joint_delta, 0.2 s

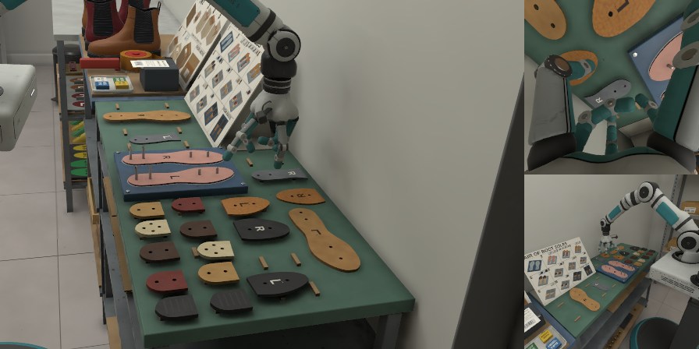R joints -3 45 82 0 53 -95, 683 32 90, -1 0 -100, -15 99 0, 86, tips 0 -51 147, 112 -36 129, 30 42 147, -30 41 146, 21 7 110. Torso joints 719. Base. Camera 393 -1233 641, 19 89 -42, 98 -18 8

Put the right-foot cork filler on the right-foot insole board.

R521569388499540480501i500500500m500500500r500500500l500500492 B500500500
